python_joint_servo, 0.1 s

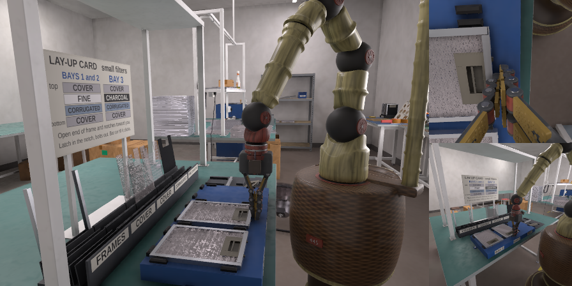R joints 10 -6 42 113 0 31 -48, 419 -64 810, 0 0 -100, -61 79 0, 0. Torso joints 108. Base. Camera 1003 461 1152, -63 -76 -17, -77 64 -2
arm.servo_j([0.168, -0.108, 0.729, 1.969, 0.005, 0.549, -0.832])
arm.gripper.move(0.000)
torso.move(0.108)
base.move(0.000, 0.000, 0.000)

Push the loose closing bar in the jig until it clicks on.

arm.servo_j([0.179, -0.097, 0.726, 1.956, 0.001, 0.551, -0.840])
